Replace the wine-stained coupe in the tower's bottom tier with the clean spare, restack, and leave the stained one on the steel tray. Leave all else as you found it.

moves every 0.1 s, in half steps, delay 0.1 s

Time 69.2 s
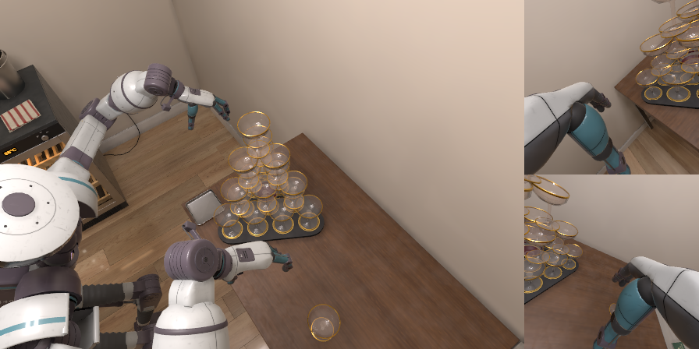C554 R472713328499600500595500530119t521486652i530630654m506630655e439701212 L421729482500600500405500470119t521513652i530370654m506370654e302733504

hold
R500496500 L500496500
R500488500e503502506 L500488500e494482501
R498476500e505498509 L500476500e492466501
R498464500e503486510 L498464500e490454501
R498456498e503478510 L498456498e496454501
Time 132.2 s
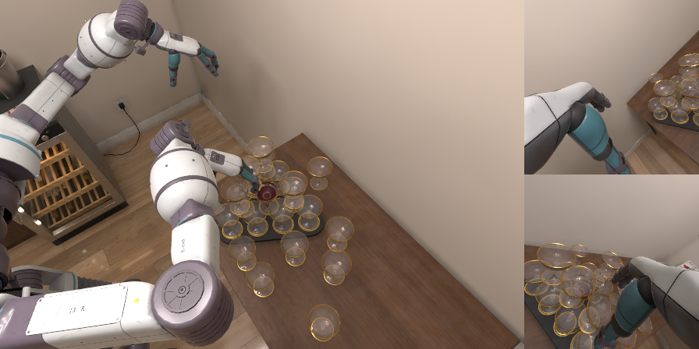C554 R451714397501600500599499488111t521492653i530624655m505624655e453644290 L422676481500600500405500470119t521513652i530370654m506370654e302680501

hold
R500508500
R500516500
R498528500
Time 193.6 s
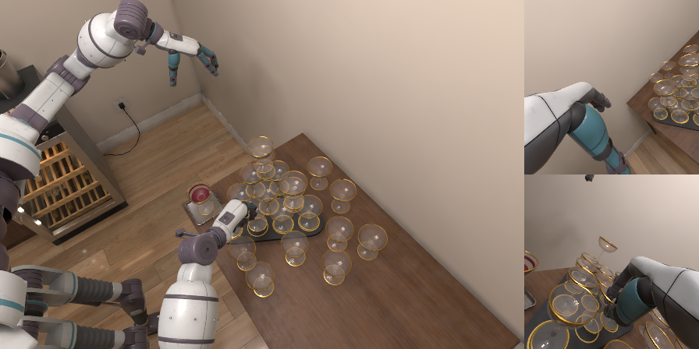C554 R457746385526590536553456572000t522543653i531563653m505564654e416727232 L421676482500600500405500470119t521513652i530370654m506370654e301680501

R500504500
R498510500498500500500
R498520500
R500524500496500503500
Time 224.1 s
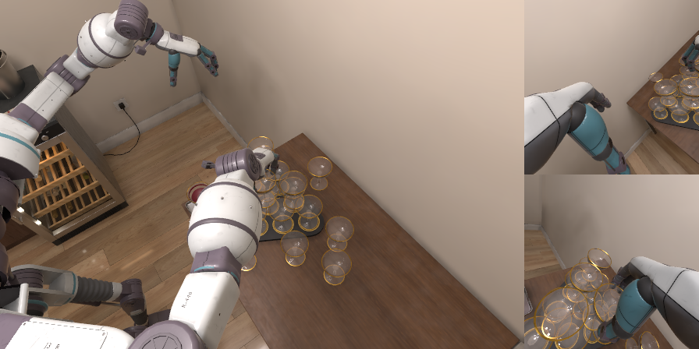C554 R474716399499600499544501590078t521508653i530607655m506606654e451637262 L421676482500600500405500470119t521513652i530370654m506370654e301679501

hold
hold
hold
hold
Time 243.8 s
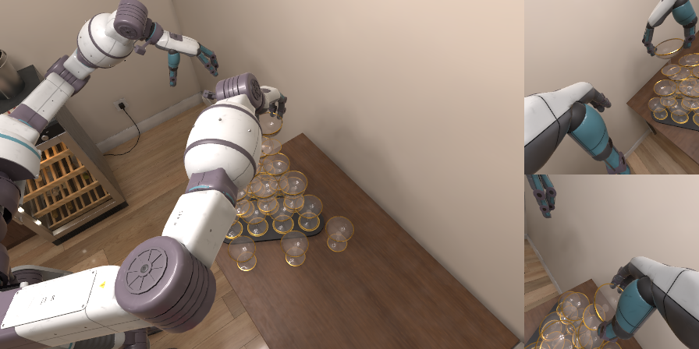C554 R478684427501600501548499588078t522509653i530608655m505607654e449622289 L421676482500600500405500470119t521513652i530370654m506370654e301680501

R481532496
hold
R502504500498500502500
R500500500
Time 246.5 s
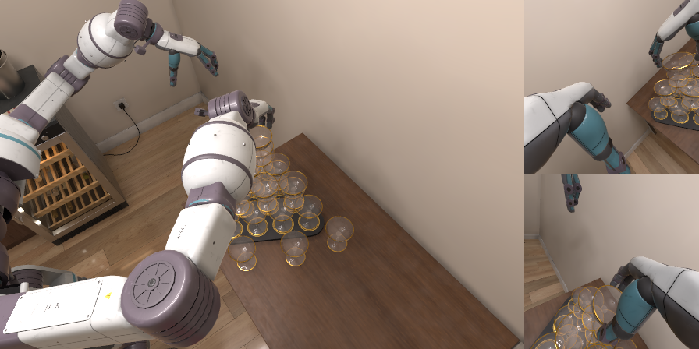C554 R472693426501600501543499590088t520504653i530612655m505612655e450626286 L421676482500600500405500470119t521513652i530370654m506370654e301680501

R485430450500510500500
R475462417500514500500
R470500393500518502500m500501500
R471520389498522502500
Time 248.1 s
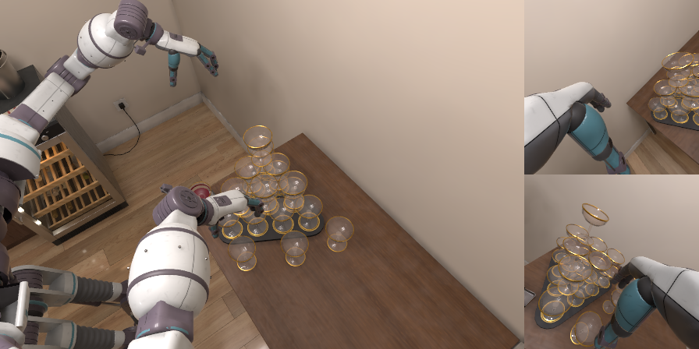C554 R455716364500600501585499553110t521493653i530623655m506623655e442631237 L421676482500600500405500470119t521513652i530370654m506370654e301680501

R496614488e516566512
R499604494500502500500e512562515
R497580496
R500548498
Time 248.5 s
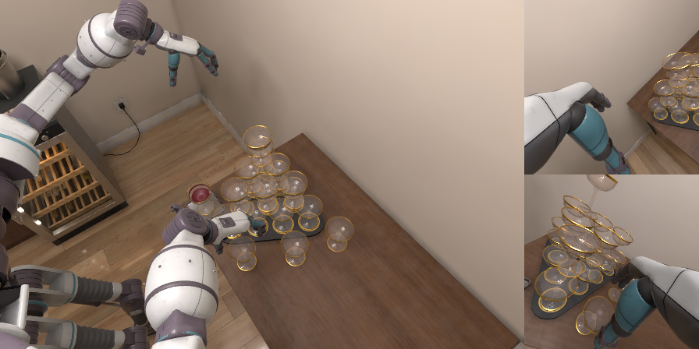C554 R454739361500600500588500548110t521493653i530623655m506623655e445644239 L421676482500600500405500470119t521513652i530370654m506370654e301680501

R500524500
hold
hold
hold
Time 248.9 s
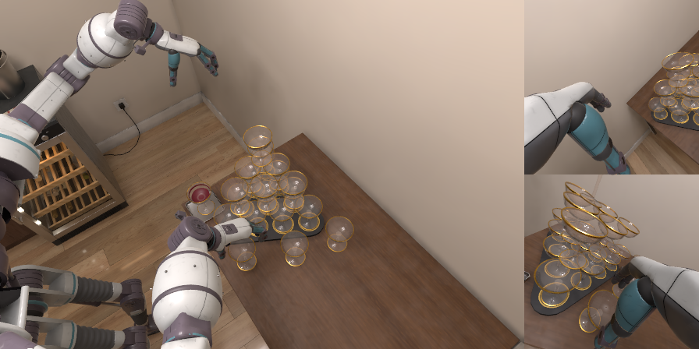C554 R454746361500600500588500548110t521493653i530623655m506623655e446648240 L421676482500600500405500470119t521513652i530370654m506370654e301680501

R498506500
R498516498
R498528498
R500536500
R500532500
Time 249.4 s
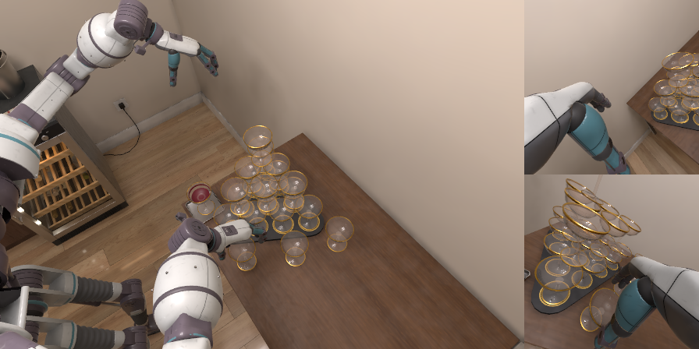C554 R453749360500600500588500548110t521493653i530623655m506623655e446650240 L421676482500600500405500470119t521513652i530370654m506370654e301680501

R500524500
hold
hold
R500500500
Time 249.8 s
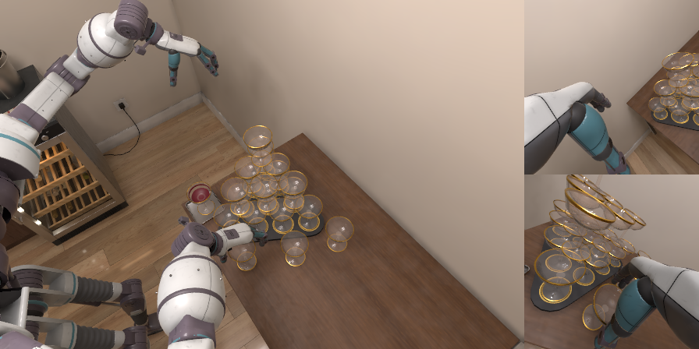C554 R453754360499600500588500548110t521493653i530623655m506623655e446654241 L421676482500600500405500470119t521513652i530370654m506370654e301680501

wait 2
Rt500504500i500497500m500497500
Rt500507500i500493500m500493500
Rt500510500i500491500m500490500
Rt500510500i500490500m500490500
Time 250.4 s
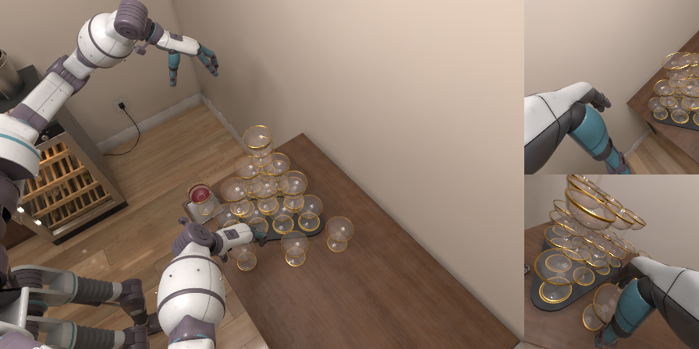C554 R453754360500600500588500548102t521497653i530619655m506620655e446654241 L421676482500600500405500470119t521513652i530370654m506370654e301680501

Rt500511500i500490500m500490500
Rt500511500i500490500m500489500
Rt500505500i500501500m500489500
Rt500502500i500499500m500501500
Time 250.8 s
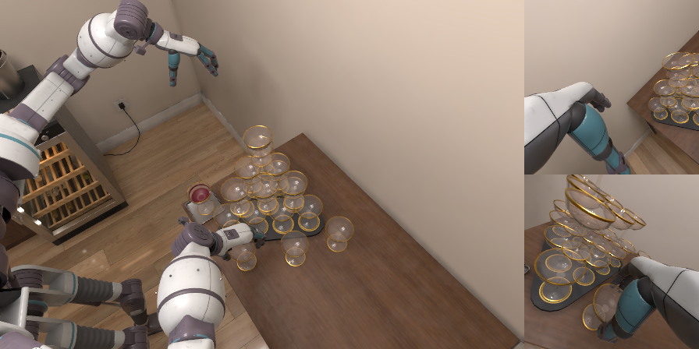C554 R453754360500600500588500548080t521508653i530608655m506607655e446654241 L421676482500600500405500470119t521513652i530370654m506370654e301680501

Rt500508500i500496500m500501499
Rt500512500i499493500m500500499
Rm500497499
Rt500512500i500491500m500495500
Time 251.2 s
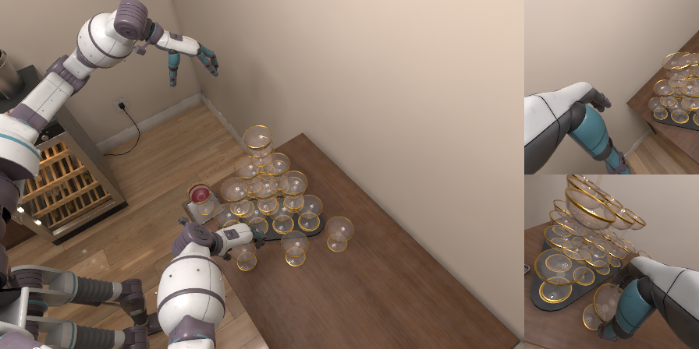C554 R453754360500600500588500548079t521509653i530609655m506608654e446654241 L421676482500600500405500470119t521513652i530370654m506370654e301680501

Ri500491500
Rm500495500
hold
R500496500
R500486500
R500468500e498478500
R498440502e497456494
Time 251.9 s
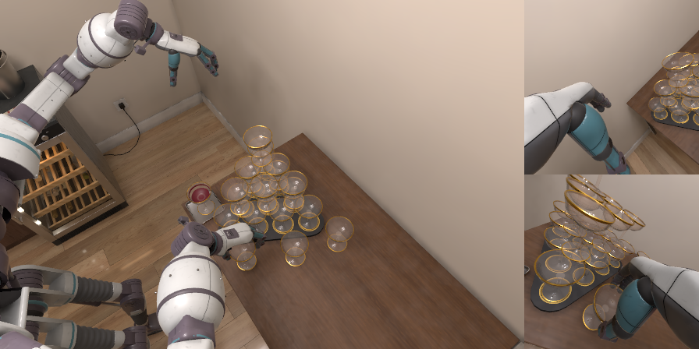C554 R453752360500600500588500548078t521509653i530608655m506607654e446653240 L421676482500600500405500470119t521513652i530370654m506370654e301680501

R498414502e493442491
R498396502e489434489
R500388502500502500500e486430488
R501386506500506500500e488432498
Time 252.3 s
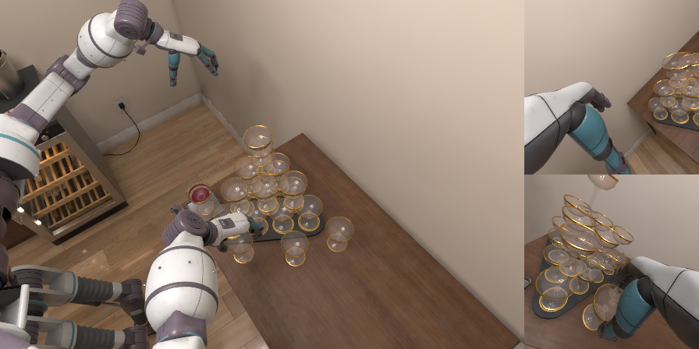C554 R453735361500600500588500548078t521509653i530608655m506607654e445643239 L421676482500600500405500470119t521513652i530370654m506370654e301680501

R503386508500512500500e489434506
R504386514498518500500e492430519
R502388518498522502500e495436525
R503390526500526502500e497432539
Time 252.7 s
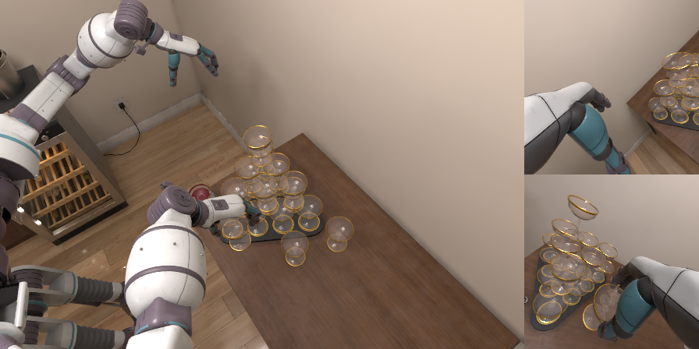C554 R454712363500600501592500539078t521509653i530608655m506607654e442629238 L421676482500600500405500470119t521513652i530370654m506370654e301680501

R506390533500528500500
R510394547498530498500
R512408559498530500500
R517432580498530500500
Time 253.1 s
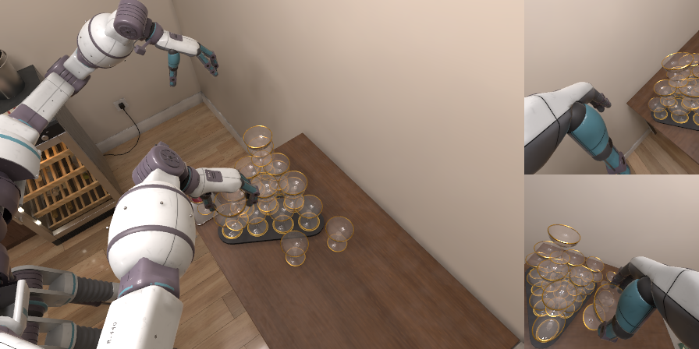C554 R455693368500600501597500523078t521509653i530608655m506607654e442616248 L421676482500600500405500470119t521513652i530370654m506370654e302680501

R523456598500530500500e511462626
R523484610500528500500e510474638
R523498612500526498500
R520514602500522498500
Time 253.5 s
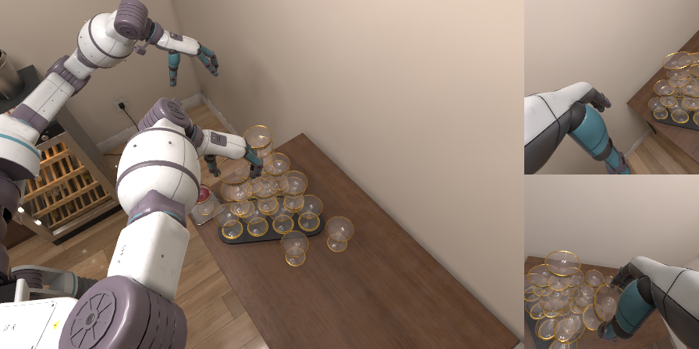C554 R459683389499600501600501500078t521509653i530608655m506607654e444608271 L421676482500600500405500470119t521513652i530370654m506370654e302680501

R520520588500518498500
R514528557
R505530526502506498500
R503520504502502498500
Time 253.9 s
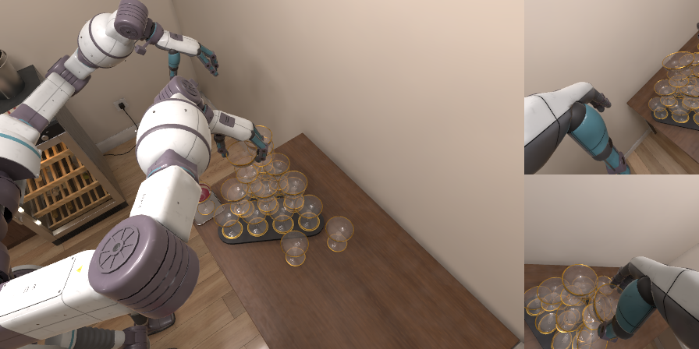C554 R463688405499600500599501490078t521509653i530608655m506607654e445611293 L421676482500600500405500470119t521513652i530370654m506370654e302680501

hold
R500500498
hold
hold
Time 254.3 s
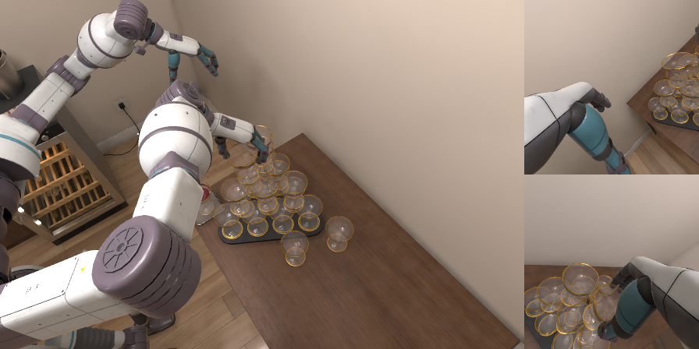C554 R463689405500600501599500489078t521509653i530608655m506607654e445612294 L421676482500600500405500470119t521513652i530370654m506370654e302680501

hold
R500504498
R498510498
R498518498
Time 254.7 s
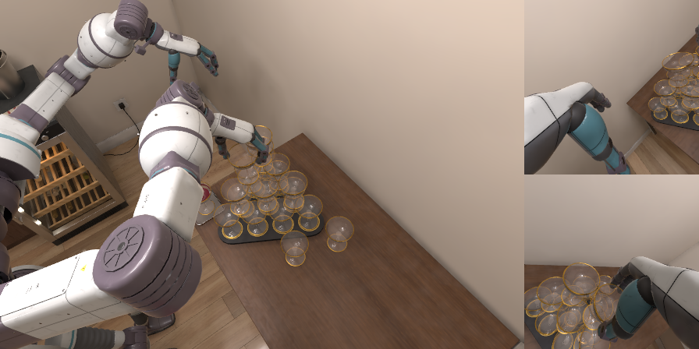C554 R463690405500600500599500489078t521509653i530608655m506607654e445612294 L421676482500600500405500470119t521513652i530370654m506370654e302680501

R500524500
R500522502498500502500
R500516502
R500506500500500500500
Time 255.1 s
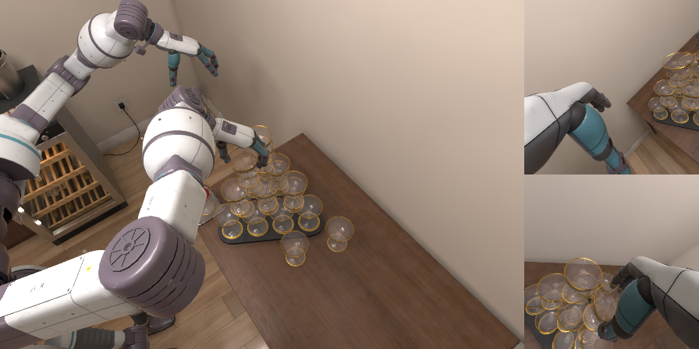C554 R462694405499600500599501489078t521509653i530608655m506607654e446614295 L421676482500600500405500470119t521513652i530370654m506370654e302680501

hold
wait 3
Rt500506500i500496500m500498500
R500500500500498500500t501500500i500500501m500499500
Rt500499500i500501500m500501500
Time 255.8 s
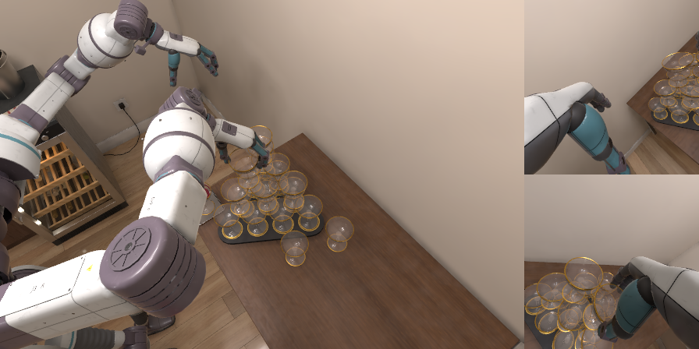C554 R462695405500600500599500489078t521509653i530608655m506607655e446615295 L421676482500600500405500470119t521513652i530370654m506370654e302680501

hold
Rt499500500i500501500m500501500
R500498502t500499500i500501500m500502500
R500486500t500495500i500505500m500505500
R500468500t500491500i500508500m500508500
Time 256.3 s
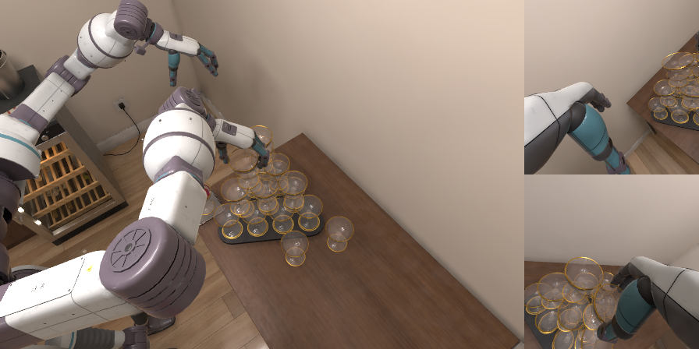C554 R462695405500600500599500490083t521507653i530610655m506609655e446615295 L421676482500600500405500470119t521513652i530370654m506370654e302680501

R504440497t500490500i500510500m500510500
R513422494500496500500t500490500i500509500m500510500
R542428480500488500500i500505500e491470461
R572454466500482500500t500498500
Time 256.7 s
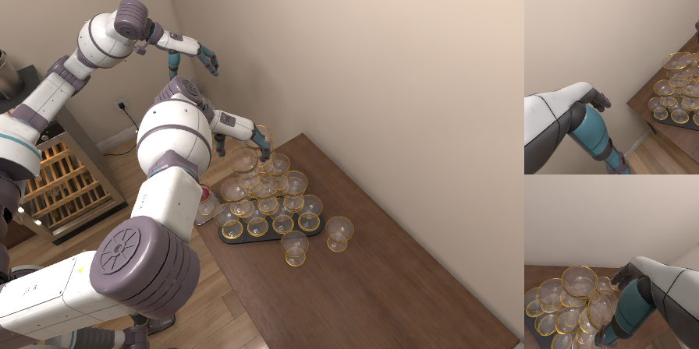C554 R463684405500600500600500491105t521495653i530622655m505620655e445610292 L421676482500600500405500470119t521513652i530370654m506370654e302680501

R595492455500476500500
R603518454500474502500
R605532454500470500500
R603532456502468500500
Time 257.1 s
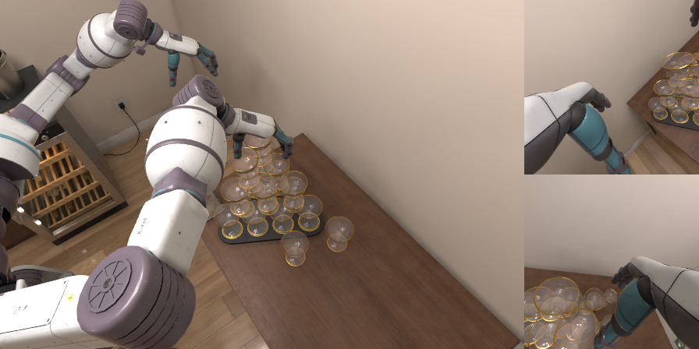C554 R480680397499600499600501506110t521493653i530623655m505623655e446612280 L421676482500600500405500470119t521513652i530370654m506370654e301680501

R601534456502466498500
R599536455502466500500
R595544455502466500500e507548449
R593554459502466500500e506550457
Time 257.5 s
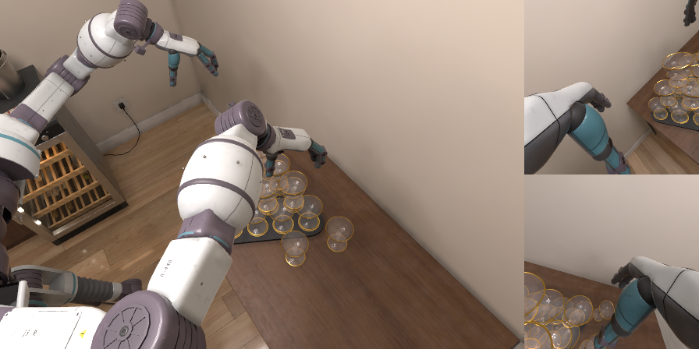C554 R500686389499600499596501529110t521493653i530623655m506623655e448621268 L421676482500600500405500470119t521513652i530370654m506370654e301680501

R588566462502466498500e508554467
R582576465502466498500
R570588468502468500500
R561594474502470500500
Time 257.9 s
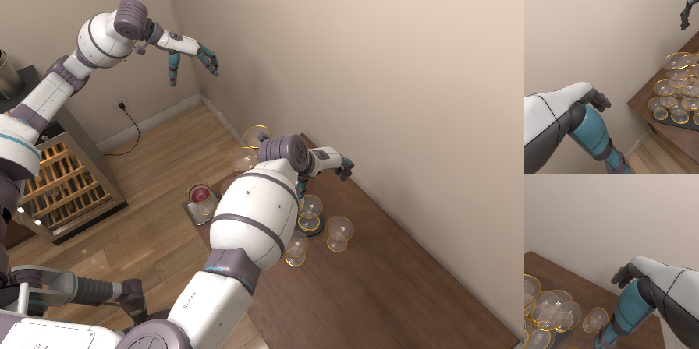C554 R518698381500600499586501551110t521493653i530623655m505623655e449632261 L421676482500600500405500470119t521513652i530370654m506370654e301680501

R550600479502472500500
R540608483502474498500
R529612488502480498500
R521614491502486500500
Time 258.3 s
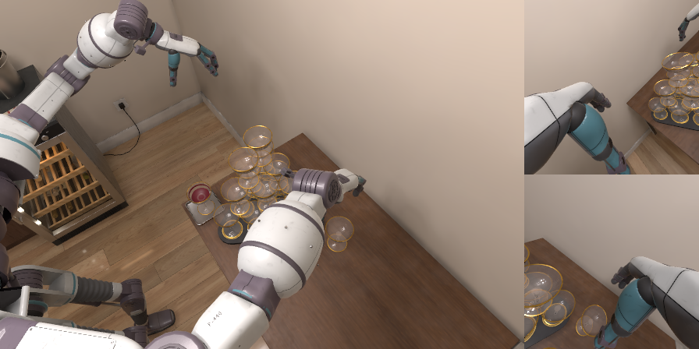C554 R529718376499600499574501568110t521493653i530623655m506623655e451646261 L421676482500600500405500470119t521513652i530370654m506370654e301680501

R511608494e504554512
R506600497
R502574500500500498500
R500548500
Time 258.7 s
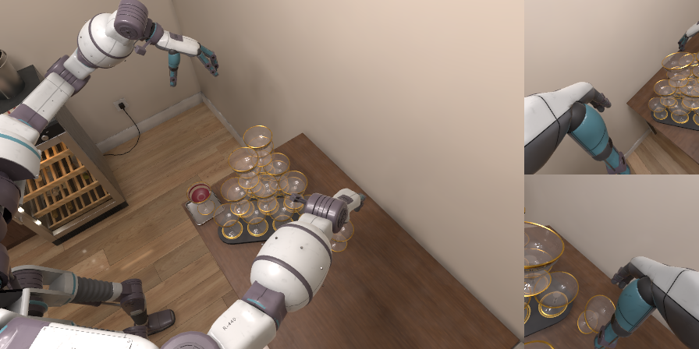C554 R532740375499600500569501572110t521493653i530623655m505623655e452658263 L421676482500600500405500470119t521513652i530370654m506370654e301680501

R500520500
hold
hold
R500500500
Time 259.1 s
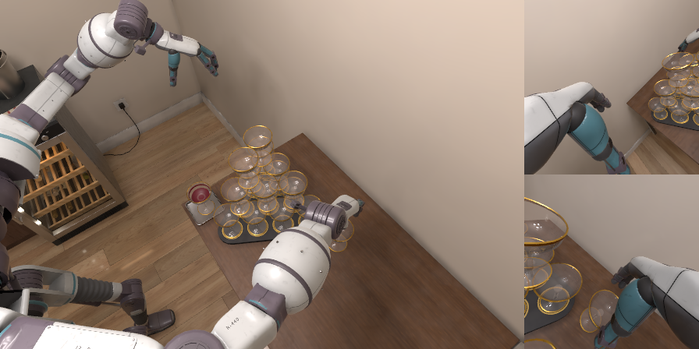C554 R532746375500600500569500572110t521493653i530623655m506623655e452661264 L421676482500600500405500470119t521513652i530370654m506370654e301680501

hold
R500504500
R500510498
R502522498
R502534498
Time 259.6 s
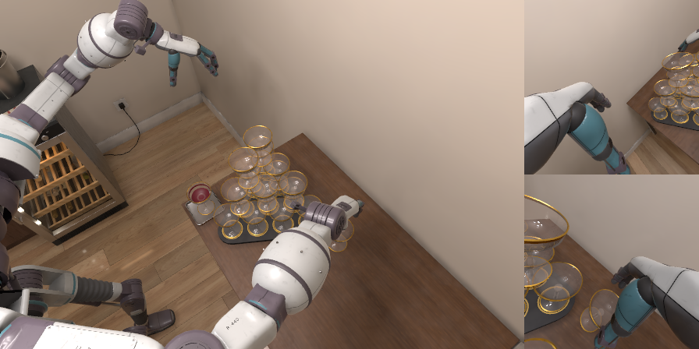C554 R532747375500600500569500572110t521493653i530623655m506623655e452662264 L421676482500600500405500470119t521513652i530370654m506370654e301680501

R500536500
R500530500
R500516500
hold
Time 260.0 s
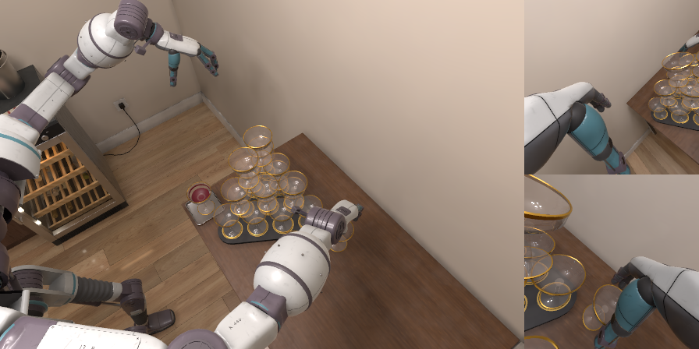C554 R532753375500600500569500572110t521493653i530623655m506623655e452665265 L421676482500600500405500470119t521513652i530370654m506370654e301680501

hold
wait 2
Rt500502500m500499500
Rt500505500i500496500m500495500
Rt500508500i500492500m500492500
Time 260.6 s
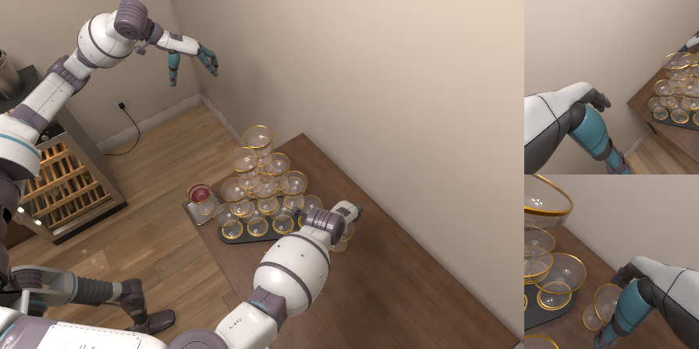C554 R532754375500600500569500572108t522494653i530623655m506623655e452666265 L421676482500600500405500470119t521513652i530370654m506370654e301680501

Rt500510500i500490500m500490500
Rt500510500i500490500m500489500
Rt500510500i500490500m500489500
Rt500511500i500490500m500489500
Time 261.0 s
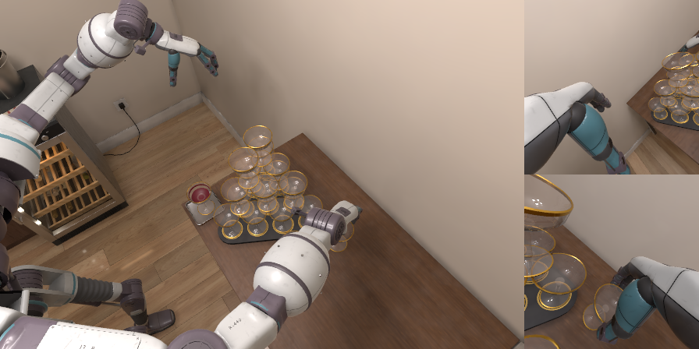C554 R532754375500600500569500572083t522506653i530610655m506610655e452666265 L421676482500600500405500470119t521513652i530370654m506370654e301680501

Rt500497500i500497500m500499500
Rt500503500i500501500
Rt500509500i499499500m500499500
Rt500513500i499496500m500497499
Ri500494500
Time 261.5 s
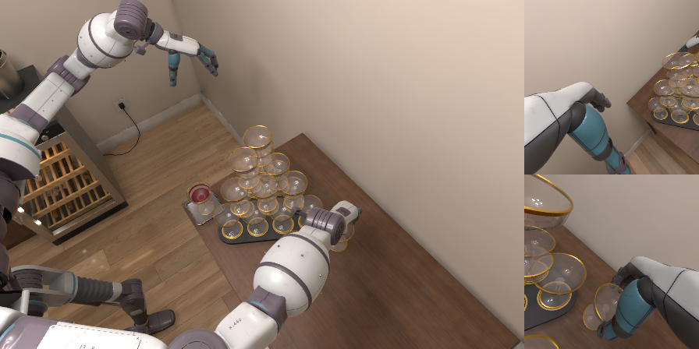C554 R532754375500600500569500572079t522509653i530608655m505607655e452666265 L421676482500600500405500470119t521513652i530370654m506370654e301680501

Rt500511500i500492500m501494499
hold
hold
R500486500
R500468500
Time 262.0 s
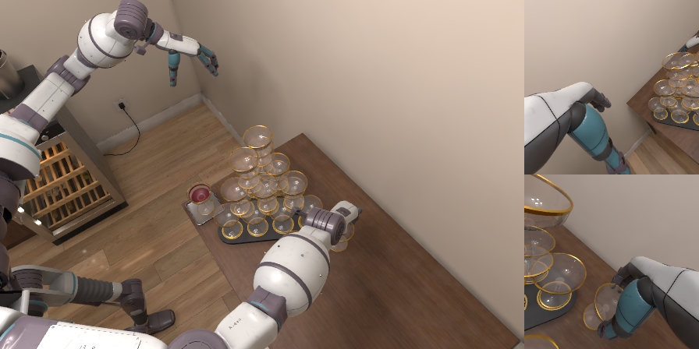C554 R532754375500600500569500572077t522509653i530607655m506607654e452666265 L421676482500600500405500470119t521513652i530370654m506370654e301680501

R500438500
R498414500
R496396503e498444484
R494390503e498440488
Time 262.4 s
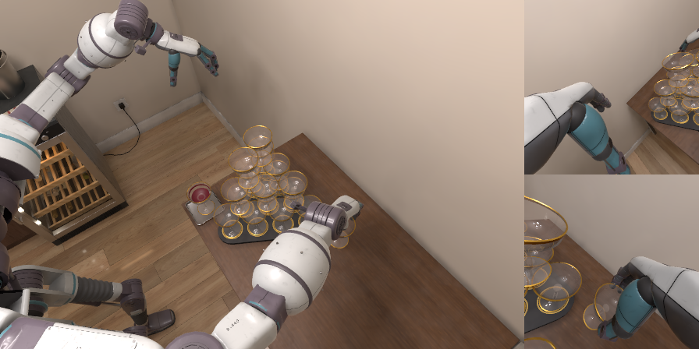C554 R532744375500600500569500572077t522509653i530607655m506607654e452661263 L421676482500600500405500470119t521513652i530370654m506370654e301680501

R493388505500498500500e499444492
R491388505500494502500e497450490
R487388508500492502500e497452494
R485390510500490500500e495452495
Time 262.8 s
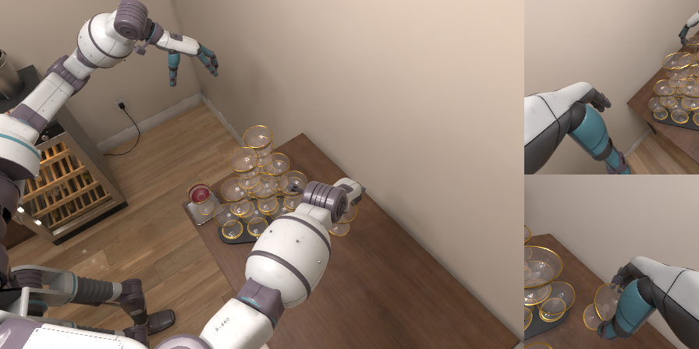C554 R531721376500600500568500573077t522509653i530607655m506607654e452649260 L421676482500600500405500470119t521513652i530370654m506370654e301680501

R476392517500488500500
R469394522500488500500
R458400530500488502500
R448410535498488502500
